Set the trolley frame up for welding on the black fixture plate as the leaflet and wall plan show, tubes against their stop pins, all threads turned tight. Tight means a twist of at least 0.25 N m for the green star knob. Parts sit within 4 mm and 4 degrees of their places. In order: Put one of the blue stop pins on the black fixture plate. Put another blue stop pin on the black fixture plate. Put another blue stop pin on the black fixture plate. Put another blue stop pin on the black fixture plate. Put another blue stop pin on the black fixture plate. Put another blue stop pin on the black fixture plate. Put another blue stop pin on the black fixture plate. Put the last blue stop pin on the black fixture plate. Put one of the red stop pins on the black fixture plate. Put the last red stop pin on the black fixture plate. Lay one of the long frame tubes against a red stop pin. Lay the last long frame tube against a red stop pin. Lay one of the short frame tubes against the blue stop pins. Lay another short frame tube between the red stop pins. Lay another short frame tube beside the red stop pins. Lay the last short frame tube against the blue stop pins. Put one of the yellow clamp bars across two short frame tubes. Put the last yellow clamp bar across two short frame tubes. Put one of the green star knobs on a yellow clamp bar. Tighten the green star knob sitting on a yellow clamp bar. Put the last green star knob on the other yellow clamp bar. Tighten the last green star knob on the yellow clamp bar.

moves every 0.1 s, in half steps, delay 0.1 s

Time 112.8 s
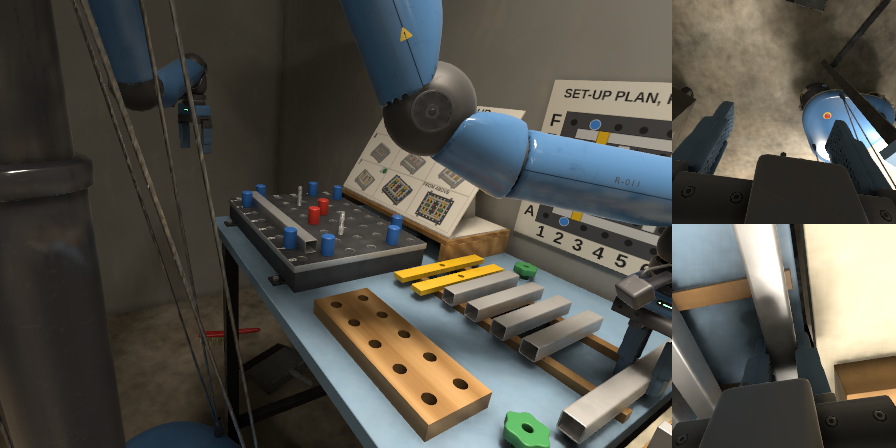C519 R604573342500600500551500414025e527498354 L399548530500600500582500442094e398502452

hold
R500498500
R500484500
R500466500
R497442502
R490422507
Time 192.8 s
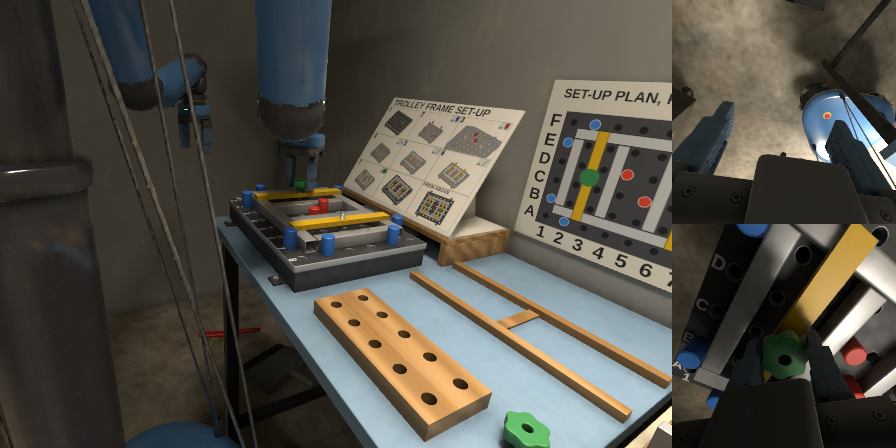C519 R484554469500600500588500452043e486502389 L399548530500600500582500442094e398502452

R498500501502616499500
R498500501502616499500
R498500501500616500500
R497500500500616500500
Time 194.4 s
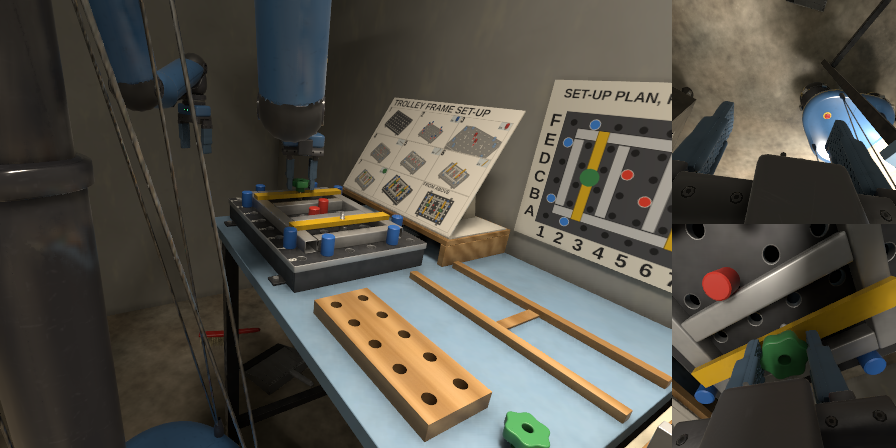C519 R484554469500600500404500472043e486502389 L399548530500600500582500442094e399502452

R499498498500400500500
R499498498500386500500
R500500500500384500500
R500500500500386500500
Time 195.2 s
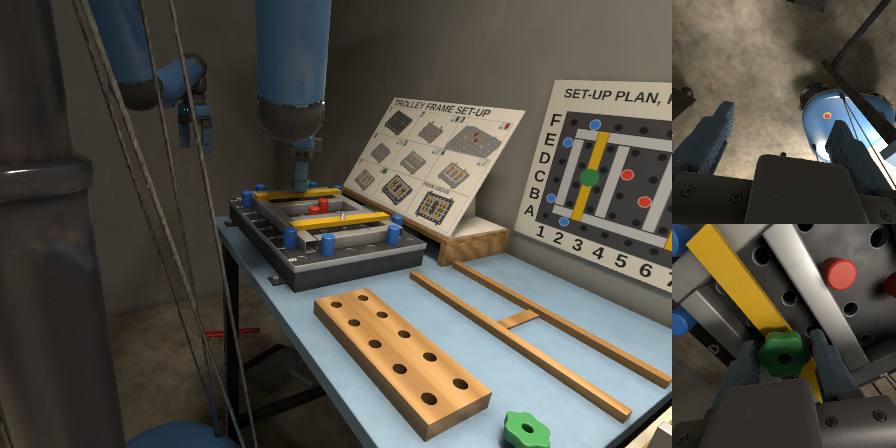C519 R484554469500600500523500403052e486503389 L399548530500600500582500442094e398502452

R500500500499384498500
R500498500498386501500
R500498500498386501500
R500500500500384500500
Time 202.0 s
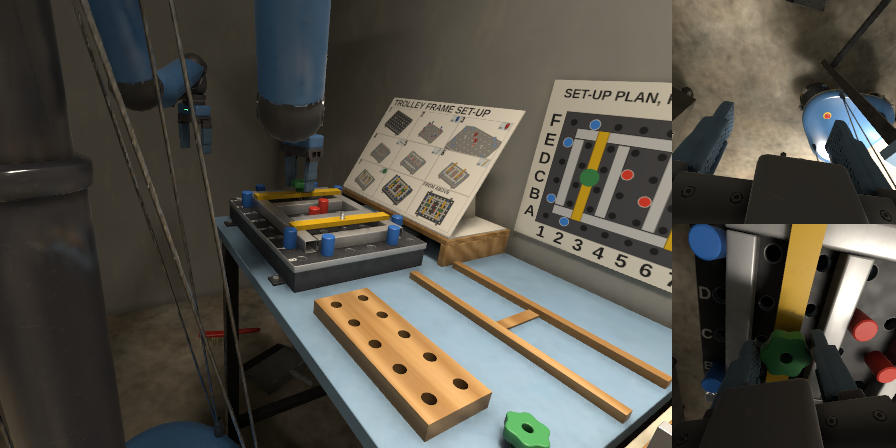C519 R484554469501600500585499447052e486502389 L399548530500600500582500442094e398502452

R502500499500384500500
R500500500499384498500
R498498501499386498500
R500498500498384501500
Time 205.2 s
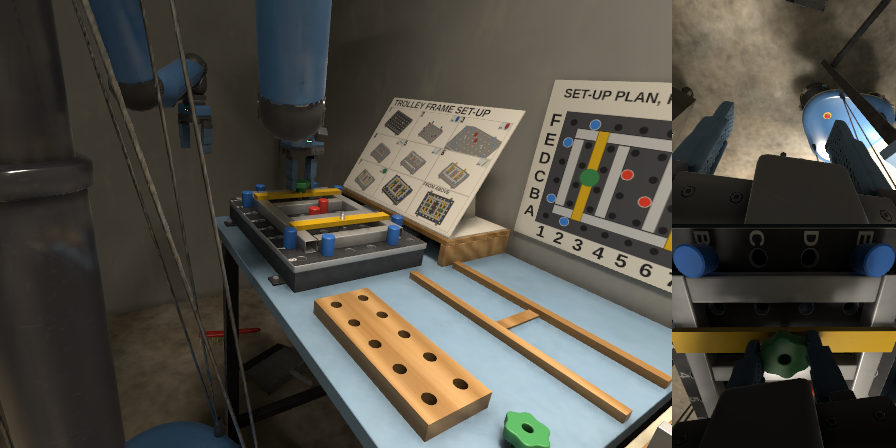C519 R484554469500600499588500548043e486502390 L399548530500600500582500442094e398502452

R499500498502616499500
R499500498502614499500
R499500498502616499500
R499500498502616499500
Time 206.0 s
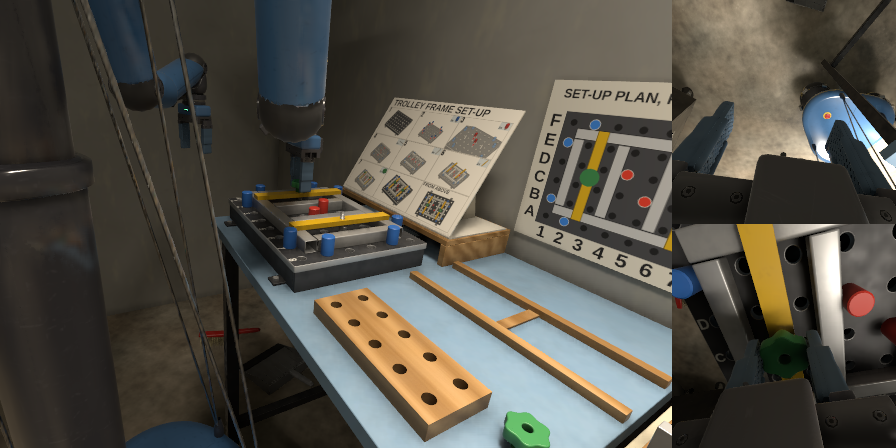C519 R484554469500600500539500408043e486502389 L399548530500600500582500442094e398502452

R499500498500616500500
R497500500500616500500
R497500500500616500500
R497500500500616500500
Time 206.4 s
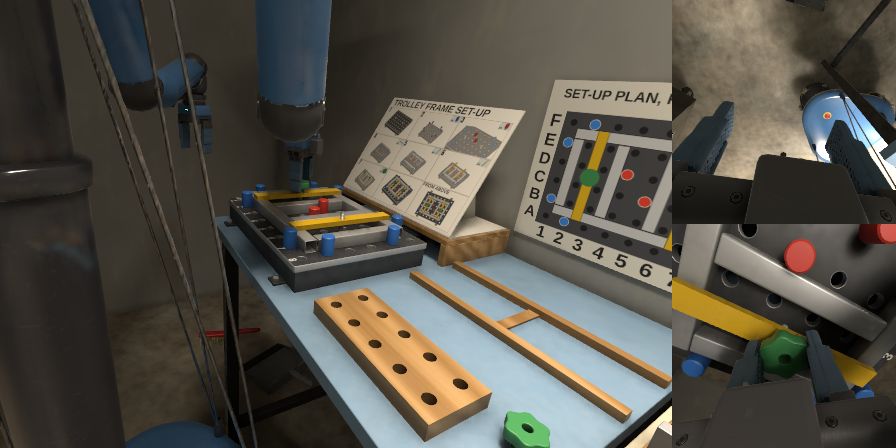C519 R484554469500600500453500412043e486502389 L399548530500600500582500442094e398502452

R499500498500616500500
R499500498500606500500
R499500498500566500500
R497500500500524500500
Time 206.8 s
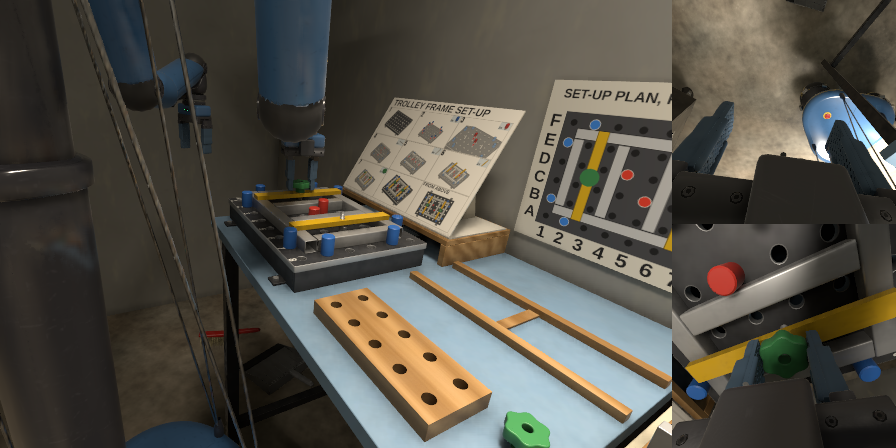C519 R484554469500600500403500475043e486502389 L399548530500600500582500442094e398502452

hold
hold
R499500498500488500510
R499500498500474500509
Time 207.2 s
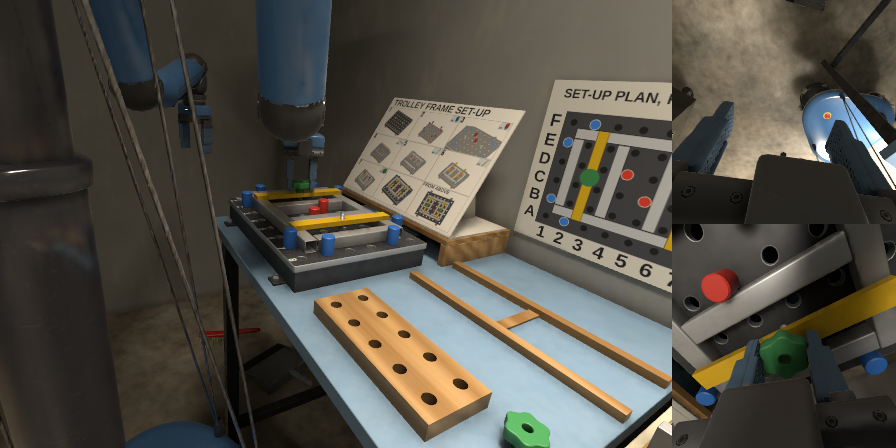C519 R484554469500600500403500477043e486502389 L399548530500600500582500442094e399502452

R499500498500440500500
R497500500500406500500
R497500500500392500500
R500500500500390500500
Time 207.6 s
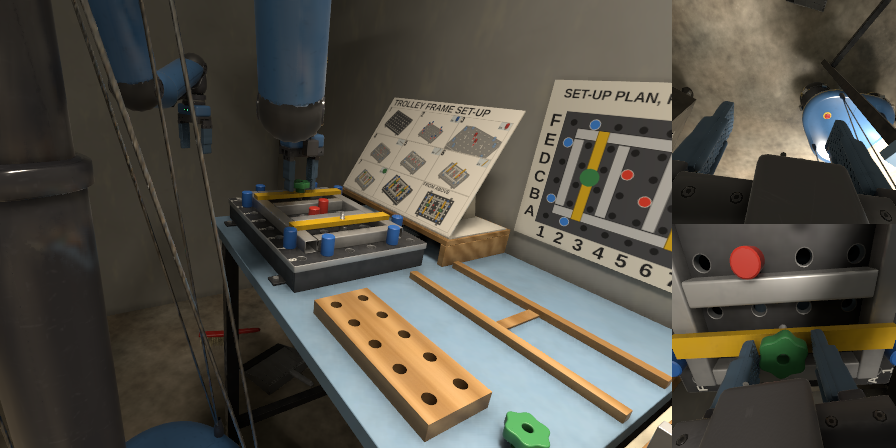C519 R484554468500600500428500431052e486503389 L399548530500600500582500442094e398502452

R501500502500390500500
R503500500500390500500
R500498500500390500500
R499498498500390500500
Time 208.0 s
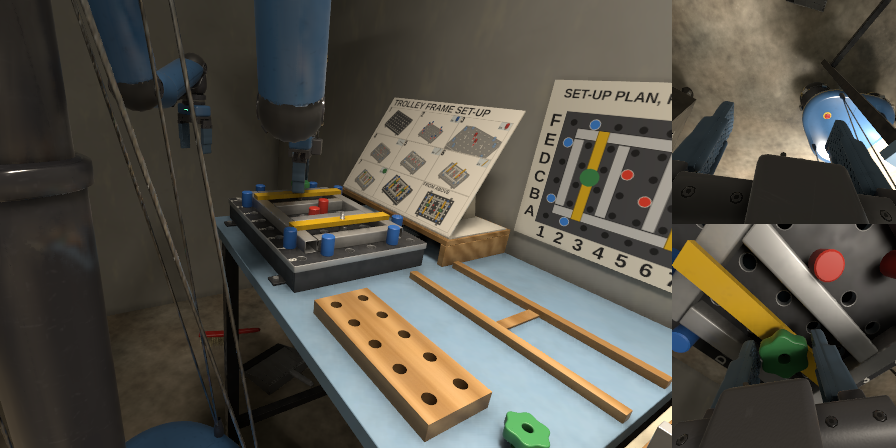C519 R484554469500600500505500400052e486502389 L399548530500600500582500442094e398502452

R500500500500390500500
R500500500500392500500
R500500500499392498500
R500500500499390498500
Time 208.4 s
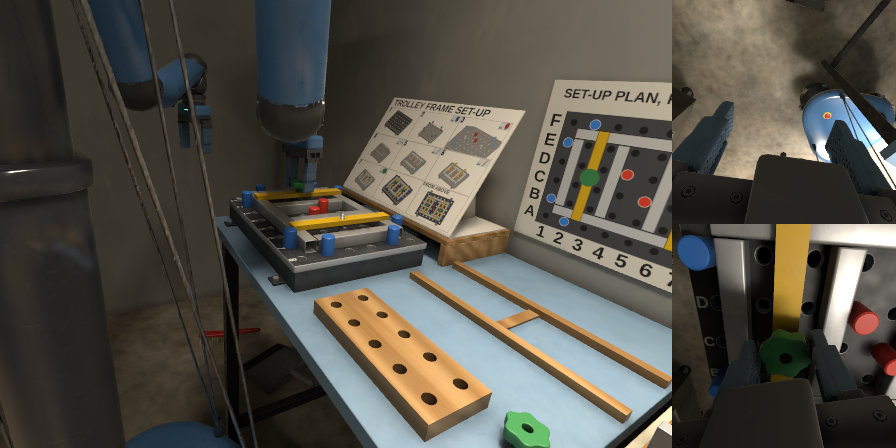C519 R484554469500600500578500437052e486503389 L399548530500600500582500442094e398502452

R500500500500390500500
R500498500500390500500
R500498497500392500500
R499500498500392500500
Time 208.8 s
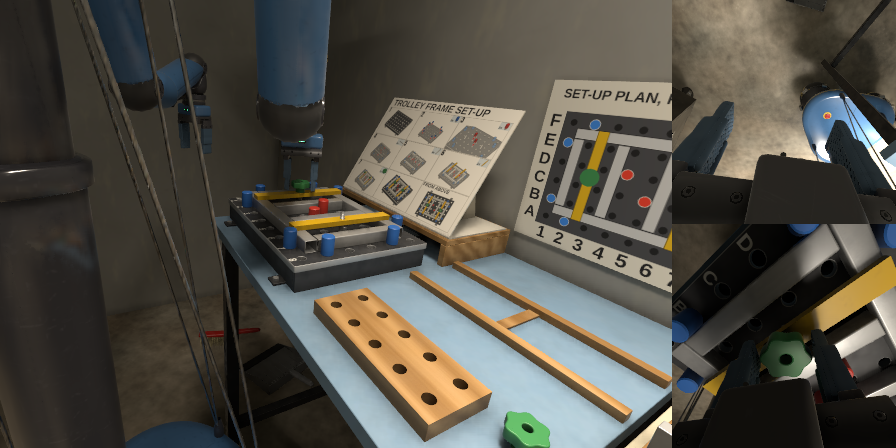C519 R484554469500600500599500517052e486503389 L399548530500600500582500442094e398502452

R500500500499392498500
R500500500499390498500
R500500500498390501500
R500500500498390501500
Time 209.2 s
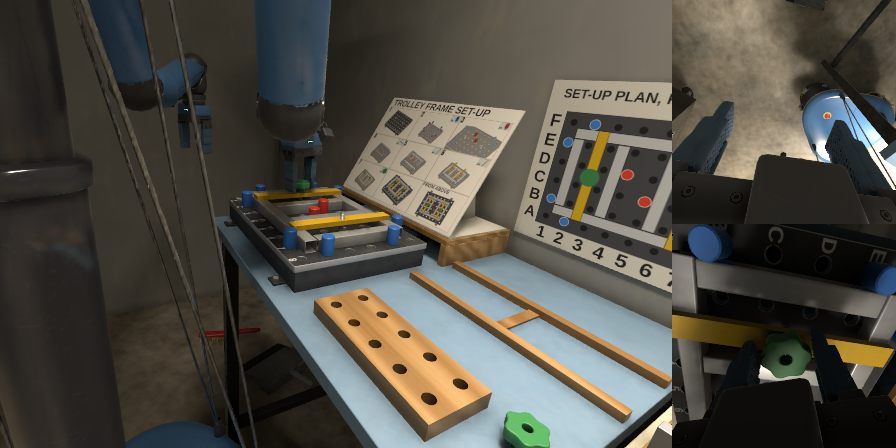C519 R484554469500600500544500590052e486502389 L399548530500600500582500442094e398502452

R500498500500390500500
R500498500502398499500
R500500500500438500500
hold
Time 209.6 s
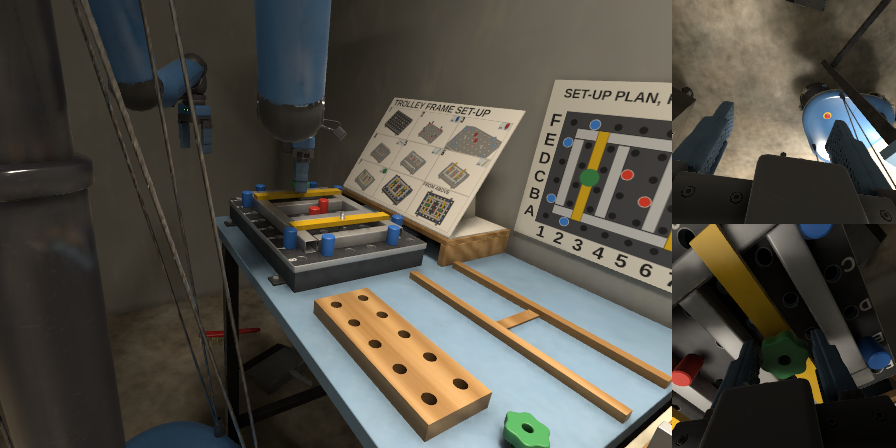C519 R484554469500600500477500597052e486502389 L399548530500600500582500442094e398502452

R500500500500498500500
hold
R499498498500502500481
R499498498500510500500
R500500500500524500500
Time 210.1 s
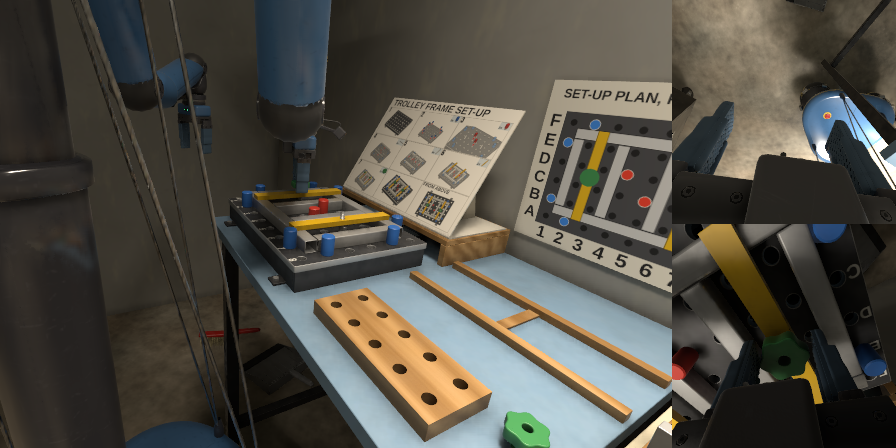C519 R484554469500600500477500597052e486502389 L399548530500600500582500442094e398502452

R502500499500562500500
R500500500502596499500
R502500499502612499500
R502500499500614500500
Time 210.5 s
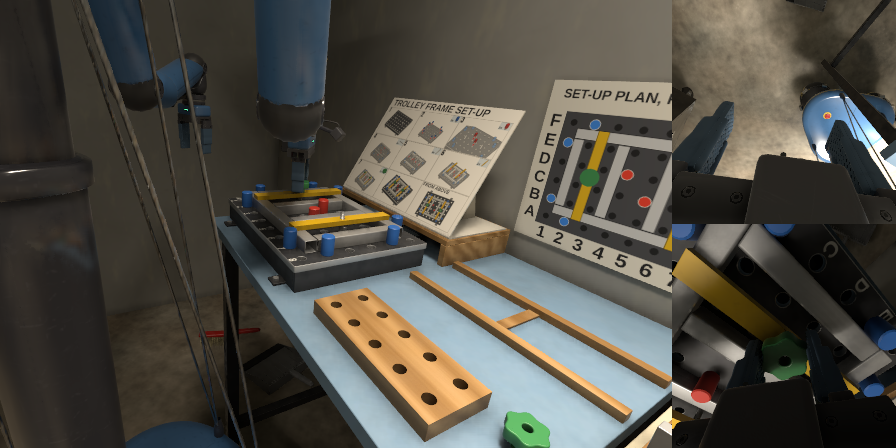C519 R484554469500600500521500598042e486502389 L399548530500600500582500442094e398502452

R500500497500614500500
R500500497502614499500
R500500497502614499500
R499500496502614499500
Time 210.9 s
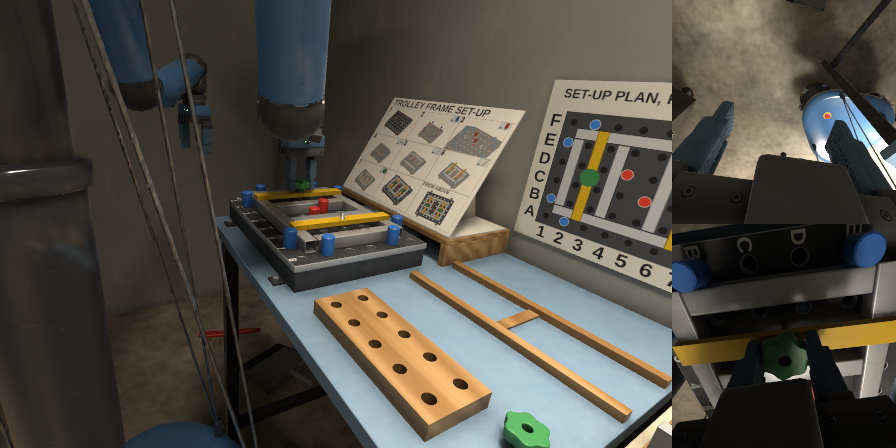C519 R484554469500600499589500546042e486502390 L399548530500600500582500442094e399502452

R499500496502614499500
R499500496502614499500
R498500497502616499500
R498500497502614499500
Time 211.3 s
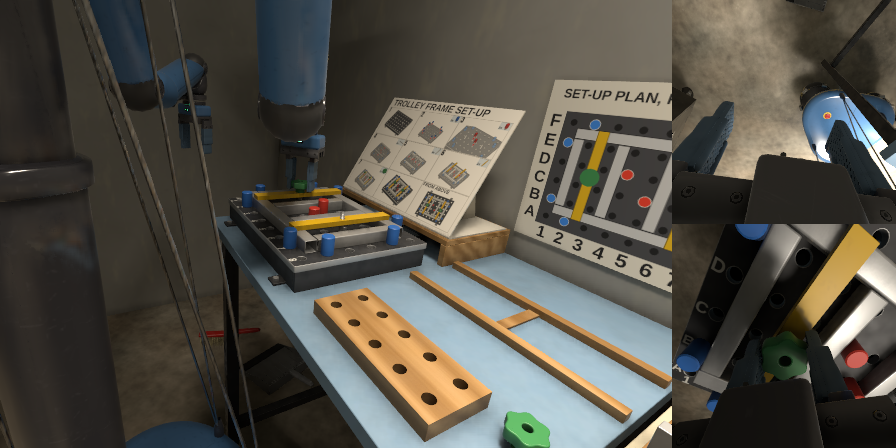C519 R484554469500600500592500461042e486502389 L399548530500600500582500442094e399502452

R496500495500614500500
R496500495500614500500
R495500496500614500500
R496500498500606500500
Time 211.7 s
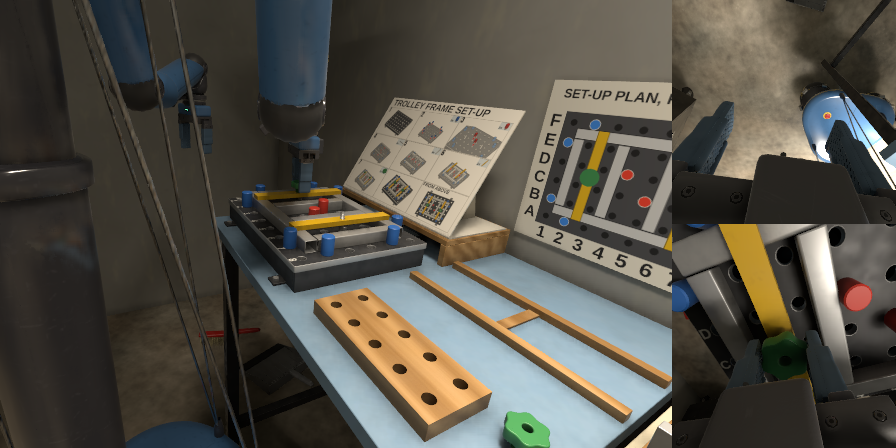C519 R485554469500600500529500404042e486502389 L399548530500600500582500442094e399502452

R496500498500564500500
R494500499500522500500
hold
hold
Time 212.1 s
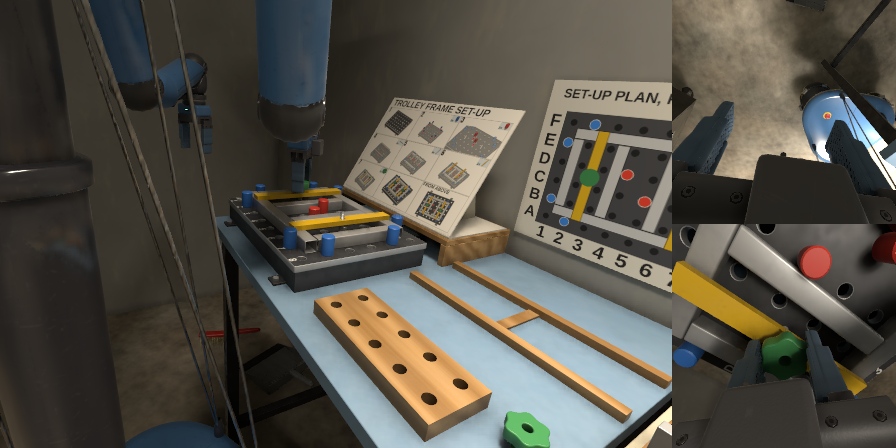C519 R485554469500600500478500402042e486502389 L399548530500600500582500442094e399502452

R494500499500528500500
R494500499500558500500
R494500499500566500500
R493500500500566500500
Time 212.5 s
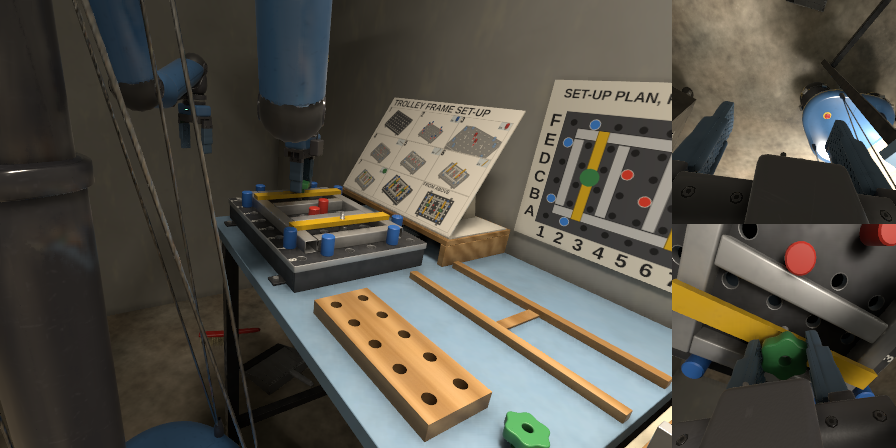C519 R485554468501600500458500409042e486502389 L399548530500600500582500442094e399502452

R493498500500558500500
R496498501501546502500
R497498500501530502500
hold
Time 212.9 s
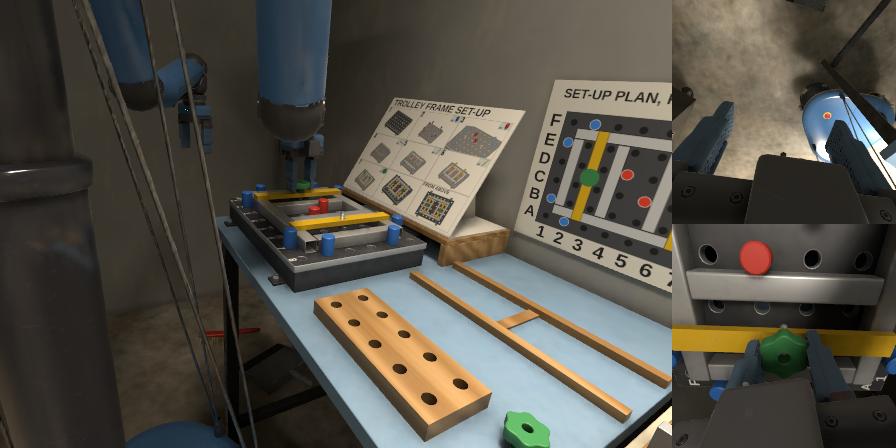C519 R484554469500600500425500434043e486502389 L399548530500600500582500442094e398502452

hold
R500498497500500500500
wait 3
R500498497500500500510
R499498496500500500508
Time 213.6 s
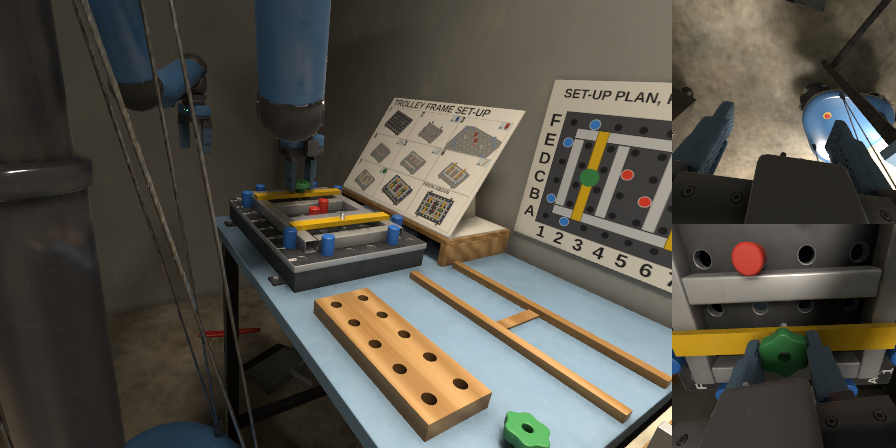C519 R484554469500600500422500437043e486502389 L399548530500600500582500442094e398502452

R499498496500502500500
hold
R499496498
R500478500
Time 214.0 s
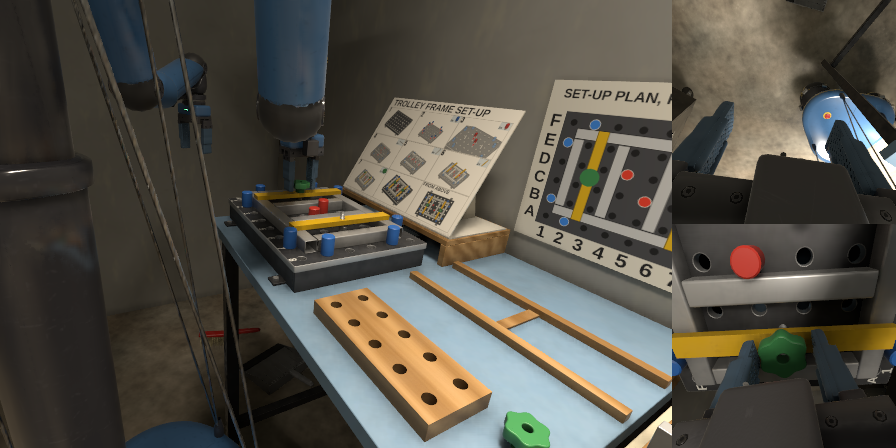C519 R484554468500600500422500438051e486503389 L399548530500600500582500442094e399502452

R503454498
R535450480499488498500
R570462454499474498500
R593478435500464500500
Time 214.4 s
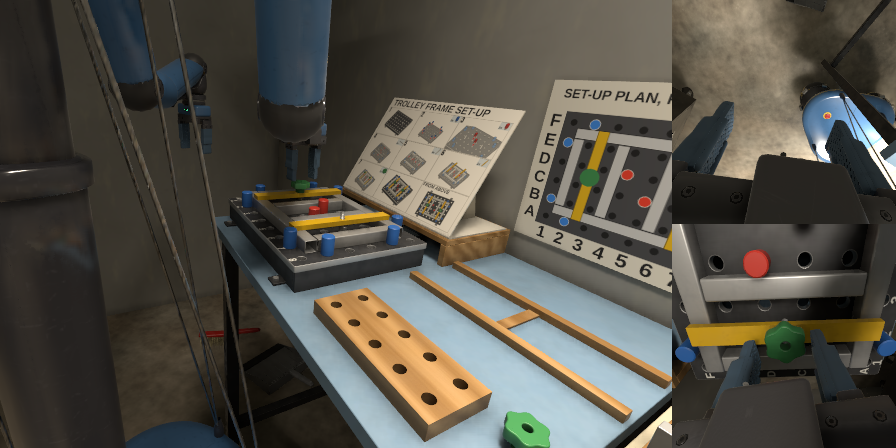C519 R487546467500600500424500435051e487503388 L399548530500600500582500442094e399502452

R602492426500460500500
R600500420500460500500
R596500418499460498500
R591500414499460498500
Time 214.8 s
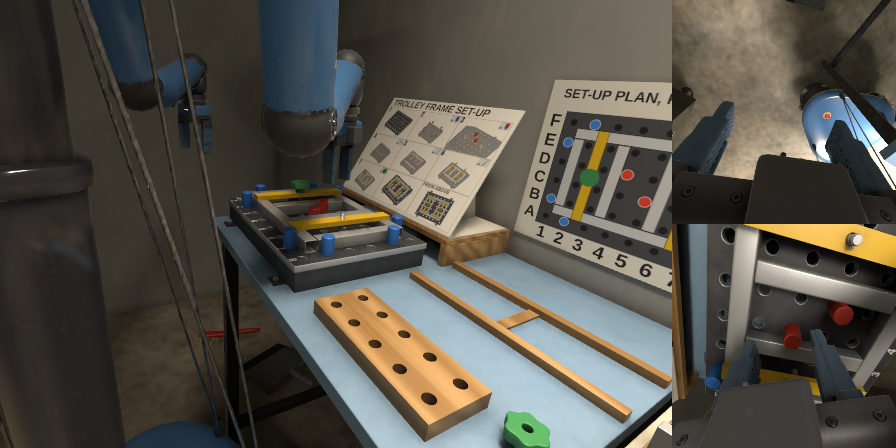C519 R508543451500600501446500416051e490506376 L399548530500600500582500442094e399502452

R589500411499460498500
R584500405499460498500
R580502400499460498500
R577502395499460498500
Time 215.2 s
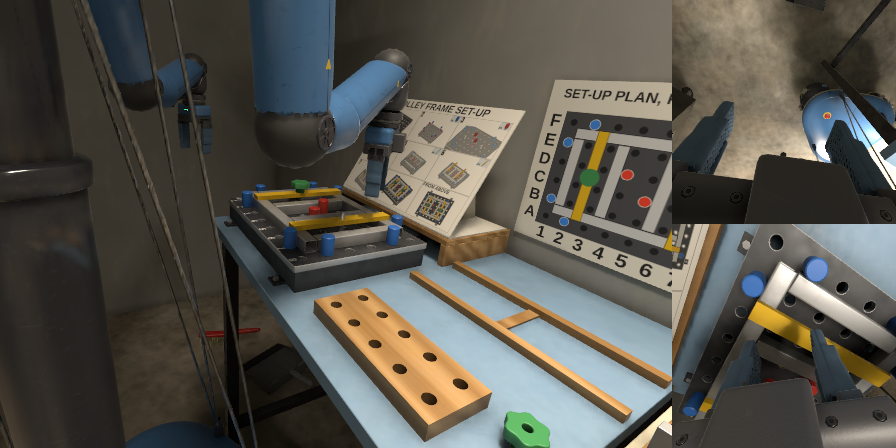C519 R528543431500600501474501404051e489507365 L399548530500600500582500442094e398502452

R570500392499460498500
R562500388496458498500
R558502386496458498500
R551502384499460498500
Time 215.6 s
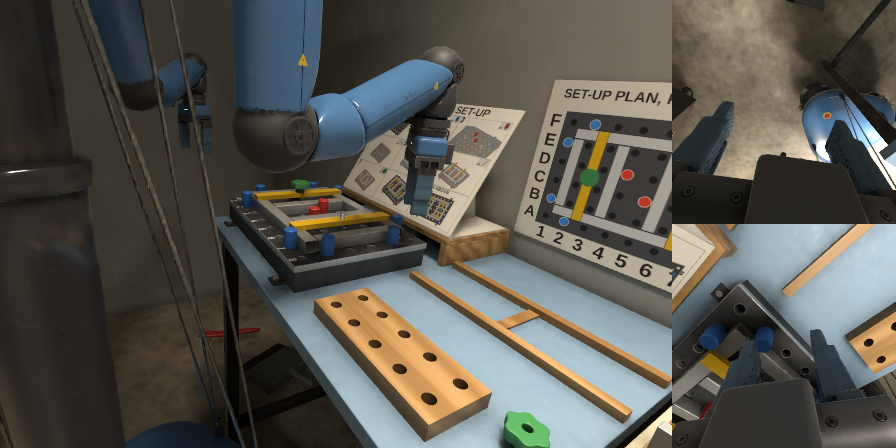C519 R543543407500600501504501400051e484507358 L399548530500600500582500442094e398502452

R545500381499460498500
R537500377497460500500
R530500374497460500500
R524502374499460498500
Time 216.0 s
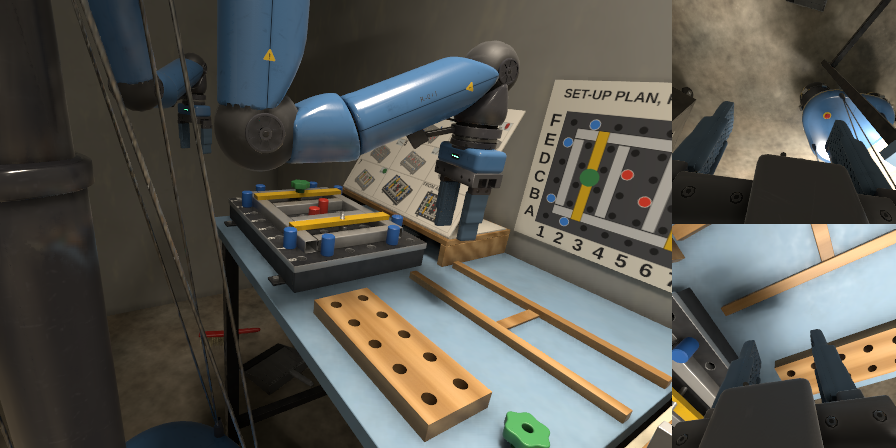C519 R553543381500600501535501406051e480507358 L399548530500600500582500442094e398502452

R520506374499460498500
R514510373496460498500
R509516373496460498500
R503526374497460500500
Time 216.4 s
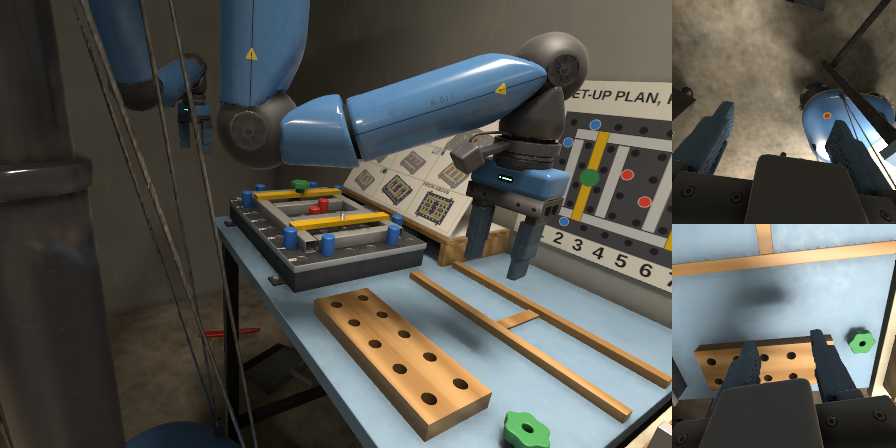C519 R557545350500600501564501424051e481507361 L399548530500600500582500442094e398502452

R497538376497462500500
R493558389497466500500
R492578404497470500500
R494578438497480500500
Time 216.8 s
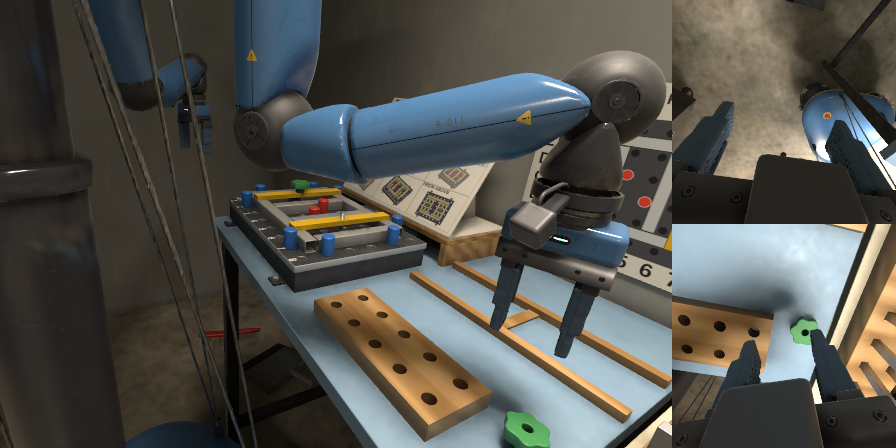C519 R556553327500600502581501442051e485507361 L399548530500600500582500442094e398502452

R498568470497490500500
R499544488
hold
hold
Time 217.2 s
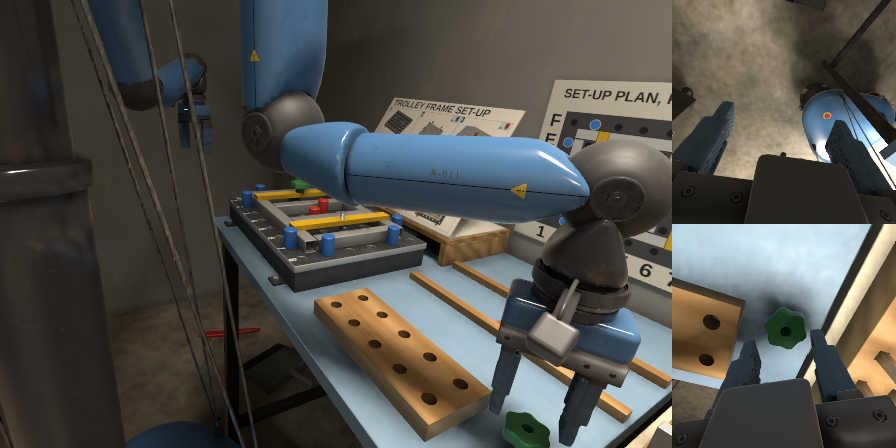C519 R556567319500600501587500450051e487507360 L399548530500600500582500442094e398502452

hold
hold
R506516505498500501500
R513532511498498501500
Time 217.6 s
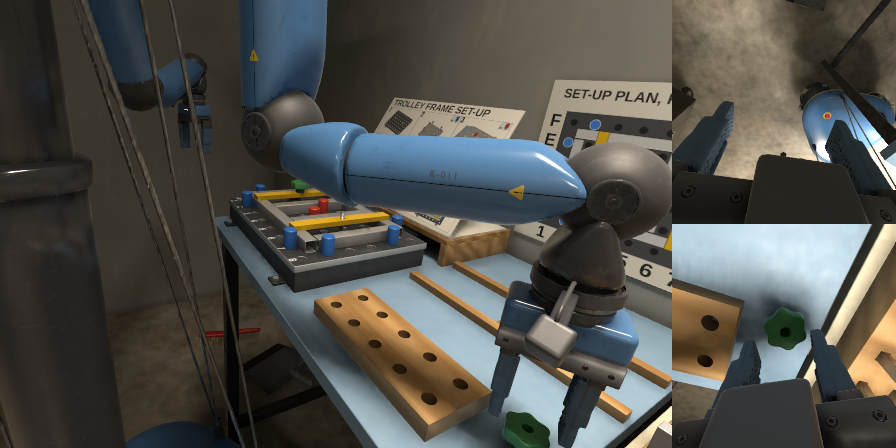C519 R555567319501600500587500450051e487507360 L399548530500600500582500442094e398502452

R510538507
R503534500
R499520498
R500506500
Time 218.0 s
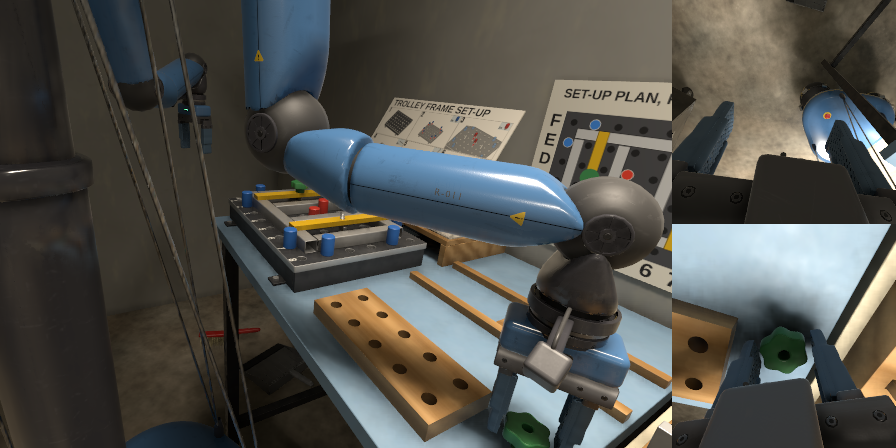C519 R557575320500600500587500451051e488507359 L399548530500600500582500442094e398502452

hold
hold
R500500500500500500481
hold
hold
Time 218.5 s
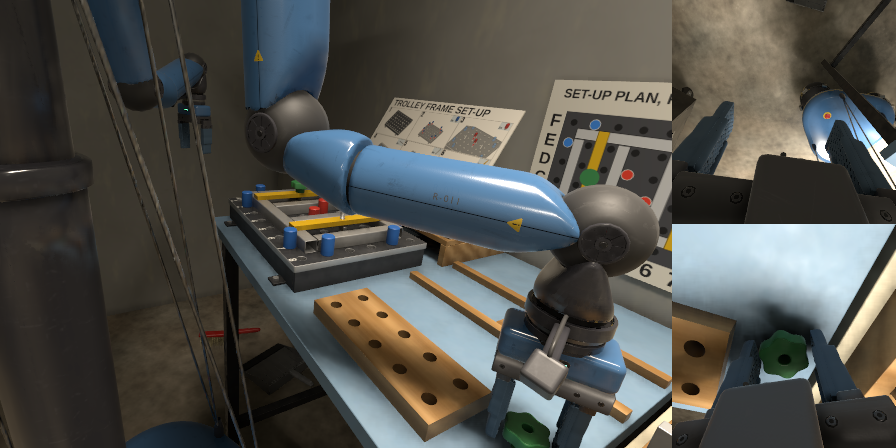C519 R557576320500600500587500451051e488507359 L399548530500600500582500442094e398502452

hold
hold
hold
R500496500
R500482500
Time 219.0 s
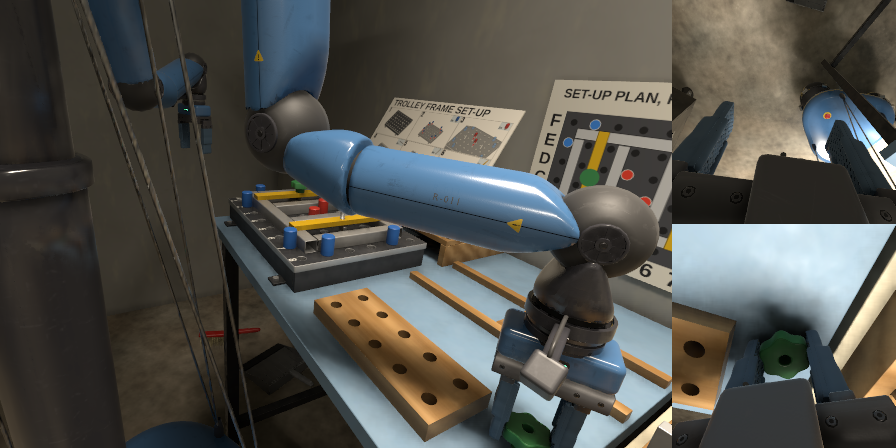C519 R557576320500600500587500451043e488507359 L399548530500600500582500442094e398502452

R501466502
R501444512500494500500
R503424528500484500500
R506420560501468502500
